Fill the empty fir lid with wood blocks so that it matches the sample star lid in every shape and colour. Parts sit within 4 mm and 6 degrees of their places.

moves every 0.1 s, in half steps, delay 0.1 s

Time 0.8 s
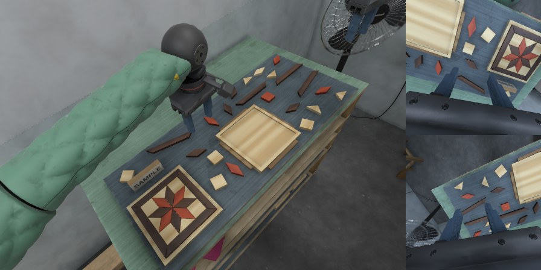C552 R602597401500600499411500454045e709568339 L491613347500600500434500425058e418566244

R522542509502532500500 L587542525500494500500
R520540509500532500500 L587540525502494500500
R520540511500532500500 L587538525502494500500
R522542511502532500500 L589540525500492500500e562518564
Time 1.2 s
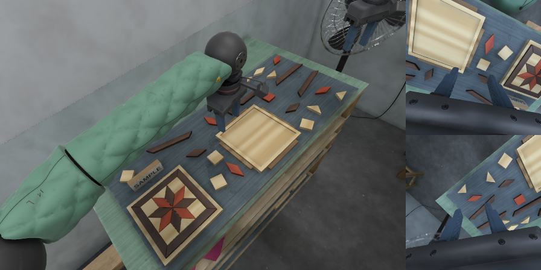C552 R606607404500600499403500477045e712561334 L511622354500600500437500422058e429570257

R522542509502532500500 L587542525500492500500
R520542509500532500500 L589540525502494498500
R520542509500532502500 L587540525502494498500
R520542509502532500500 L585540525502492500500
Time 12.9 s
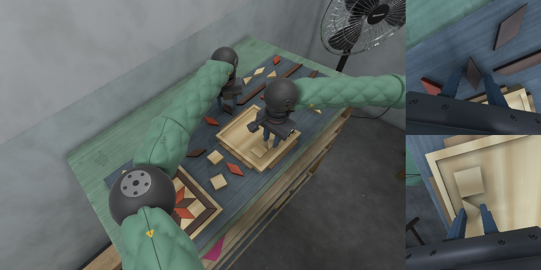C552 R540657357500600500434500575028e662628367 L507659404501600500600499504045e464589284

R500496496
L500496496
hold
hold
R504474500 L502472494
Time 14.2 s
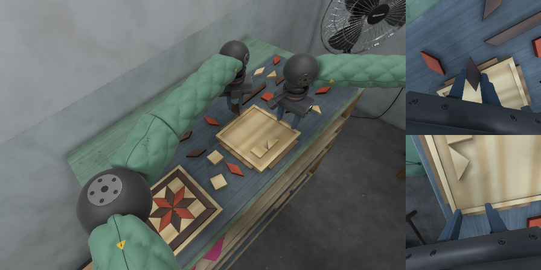C552 R558651373500600499433501574046e682612361 L515648391500600501600500501028e454582279

R576496568502496500500 L532496443
R576496568 L532496443500502500500
R576496570500498500500 L530496445500502498500
R574496568 L530498445500504498500
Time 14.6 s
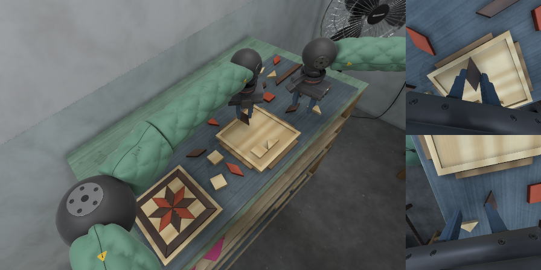C552 R575651389500600500431500573046e696596353 L521648379500600501600500499028e449580275

R574496566 L530498445
R576496568502498500500 L532496445498504500500
R574498566 L532498447
R564506556500498500500 L527506453500502500500
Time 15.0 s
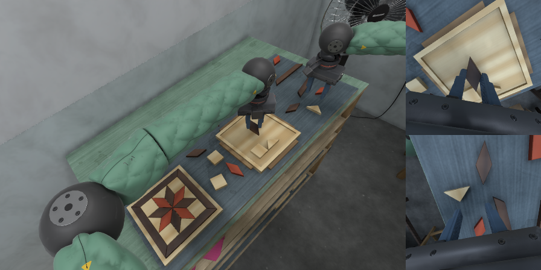C552 R593651407500600500430500571046e704580346 L529648366500600500600500495028e444579272

R549516544500498500500 L519512463500502500500
R533516529502498498500 L511514474
R518510515 L506510484500502500500
R506502504 L504502492
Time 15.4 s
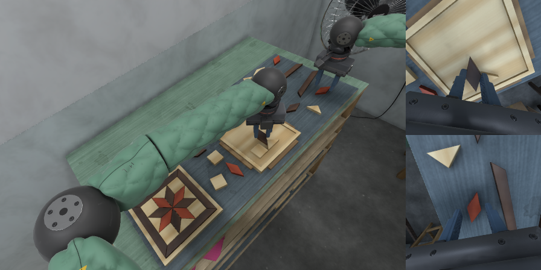C552 R602654416500600500429500571046e705578344 L533651360500600500600500495028e443580271

hold
hold
hold
R500504498500498502500 L500506498
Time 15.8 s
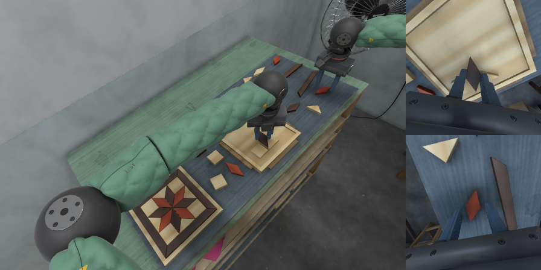C552 R603655417500600500429500570046e706578344 L534652359500600500600500494028e443581271

R500512498 L498516496500502500500
R500514498 L500514494
R500510496 L502506492
R500506496 L502502492
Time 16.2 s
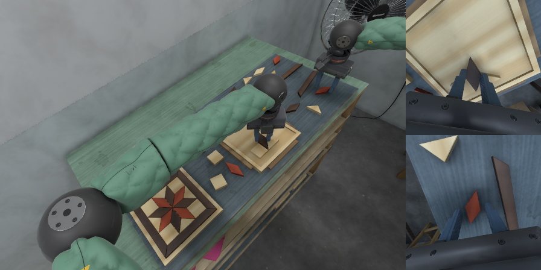C552 R603658417500600500428500570046e705578345 L534655359500600500600500493028e443582271

R500502496 L500502494
hold
hold
R500496498500500500473 L500498498500500500510
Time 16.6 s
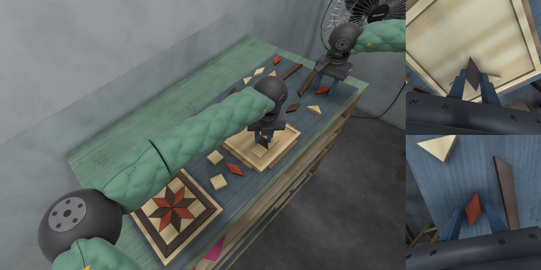C552 R603659416500600500428500570046e705578345 L534656358500600500600500493028e443583271

L500498498500500500508
L500496496
hold
hold
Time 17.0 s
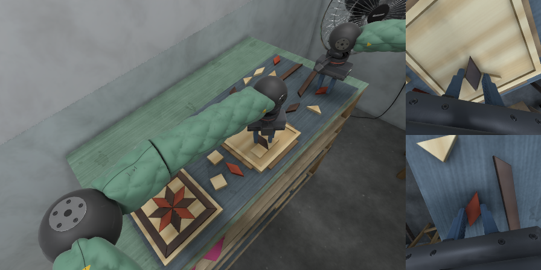C552 R603659417500600500428500570028e705578345 L534656358500600500600500493036e443583271

hold
R498472496500502500500 L498478500500498500500
R492450490500506500500 L494460502500496500509
R475446475500516500500 L482468509500490500500
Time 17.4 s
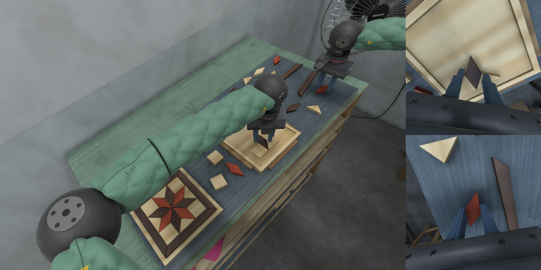C552 R603656416500600500429500571028e705578345 L533653359500600500600500494036e443582271

R455456459500522500500 L469486519500484500500
R436474446500524500500 L457496531500484500500
R428490442500526500500 L451498537500484500500
R424498436500526500500 L447498536500482500500
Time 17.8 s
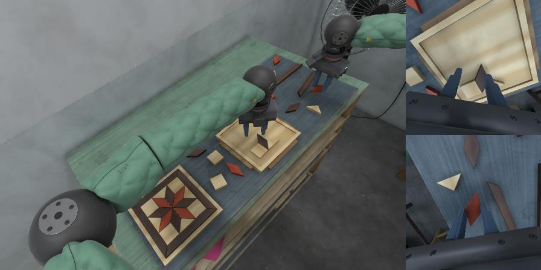C552 R590649405500600500444500583028e702584348 L524650365500600499600500507045e442580270

R426496436500526500500 L449496534502484500500
R424496434500526500500 L447496534502484500500
R424496434500526500500e445574538 L447496534500482500500
R424496434500524500500 L447496534500482500500
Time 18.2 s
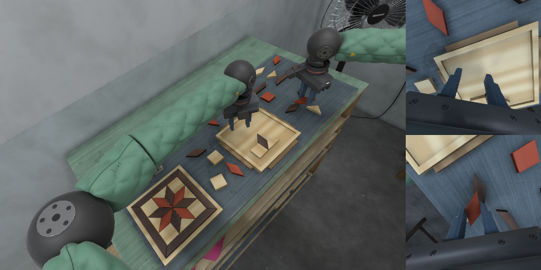C552 R575649393500600500460500591028e696595353 L514651373501600500598500518045e441581270

R422496434500526500500 L447496536502484502500
R424498436500526500500 L449498534502484502500
R426498436500524500500 L449496534500484500500
R426496436500524500500 L449496534500484500500
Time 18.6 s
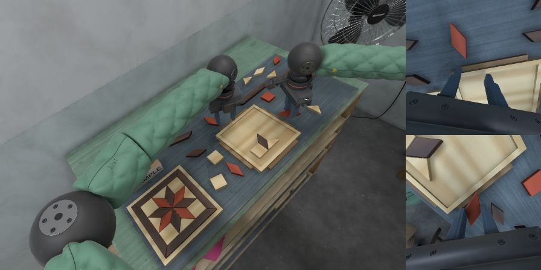C552 R556649378500600500481500598028e679613362 L501651382500600499595500532045e442582270

R426498434500526502500 L449498534502484500500
R434504444500526502500 L455508531502482500500
R449512456498524500500e441532518 L467516523500484500500
R467512469500518500500e466512513 L480516513500488502500
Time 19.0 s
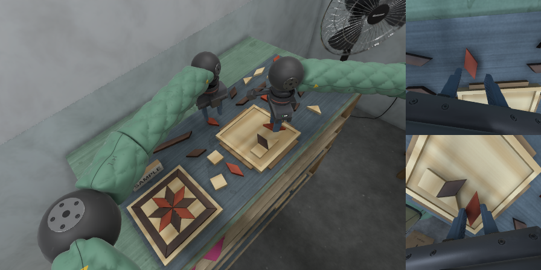C552 R543650367500600500498500600028e667623366 L492652389501600500590499543045e443583271

R484508484500512500500e484500508 L488510506502492502500
R494502490500508500500 L496502500
hold
hold
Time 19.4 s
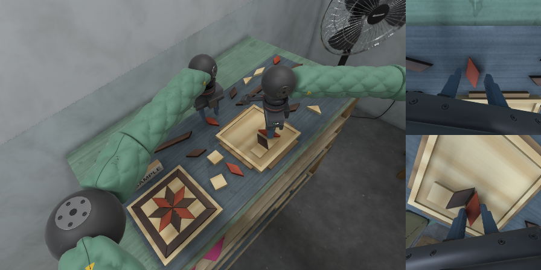C552 R540652364500600500506500600028e662623368 L490655390500600500588500547045e444585272

hold
R500506498 L498506498500498500500
R500514498 L498512496
R498512496 L500514496
R498504494 L500512496
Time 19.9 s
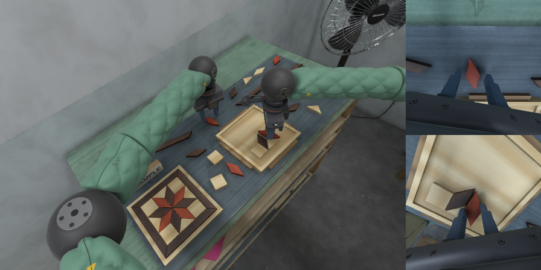C552 R540654364500600500506500600028e662624368 L489656390500600500588500548045e444586272

R498502494 L500508496
R500502496 L500502496
hold
hold
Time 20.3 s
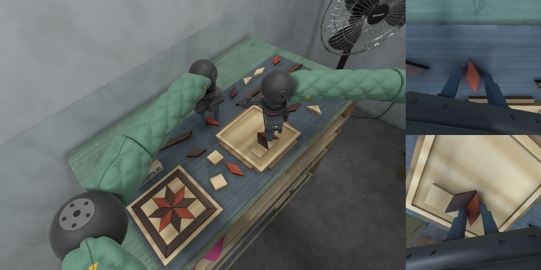C552 R539656363500600500506500600028e663624368 L489659390500600500588500548045e444587272

R500498498500500500510 L500496498500500500474
R500498498500500500508
hold
hold
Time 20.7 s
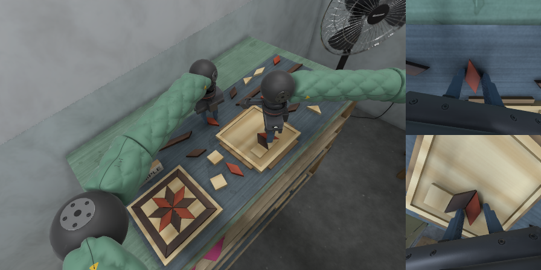C552 R540656363500600500506500600036e663624368 L489659390500600500588500548028e444587272

hold
hold
R500476500500504500500 L502474496500504500500
R504460510500510500509 L502454494500506500500
R511470534500522500500 L502464494502504500500
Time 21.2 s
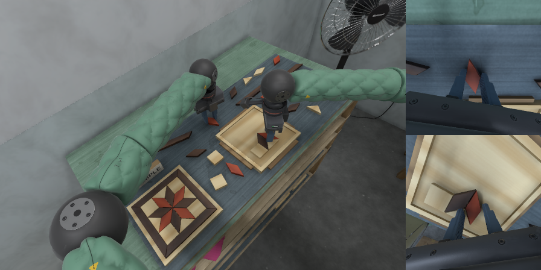C552 R540653364500600500509500600036e662623368 L490656390500600500589500546028e444584272

R518488559500532500500 L502486496
R523496583500538500500
R527498597502538500500 L502494496500504500500
R529498601502538500500 L512480486500516500500
